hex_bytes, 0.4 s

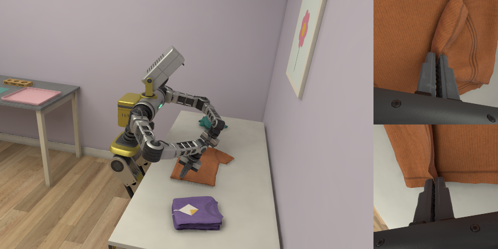R 52 923 1361, -37 93 7, 91 37 -17, 2. L 177 921 1650, -37 93 10, -75 -36 55, 4. Base. Camera 1735, 3 41 91, 100 -8 0

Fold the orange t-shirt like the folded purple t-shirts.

800800800800800800FFF7F68B98627B37E876BFD9800800800
